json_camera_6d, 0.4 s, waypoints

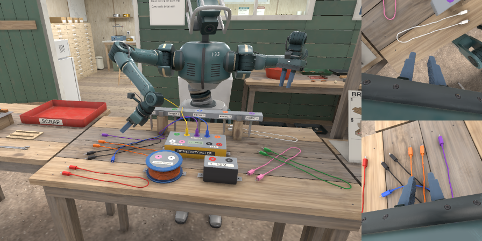R -253 36 1039, -70 59 41, 18 -40 90, 26. L 498 -171 1101, -14 94 30, -60 -32 73, 26. Base. Camera 539, 0 -92 -40
{"right": {"position": [-0.253, 0.036, 1.039], "rotation": [-0.693, -0.700, -0.172, 0.183, -0.401, 0.897], "gripper": 0.026}, "left": {"position": [0.498, -0.171, 1.101], "rotation": [-0.789, 0.079, -0.609, -0.598, -0.322, 0.734], "gripper": 0.026}, "base": [0.000, 0.000, 0.000]}

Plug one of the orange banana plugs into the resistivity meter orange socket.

{"right": {"position": [-0.348, 0.075, 1.083], "rotation": [-0.554, -0.816, -0.168, 0.303, -0.385, 0.872], "gripper": 0.026}, "left": {"position": [0.498, -0.172, 1.101], "rotation": [-0.789, 0.079, -0.609, -0.598, -0.321, 0.734], "gripper": 0.026}, "base": [0.000, 0.000, 0.000]}
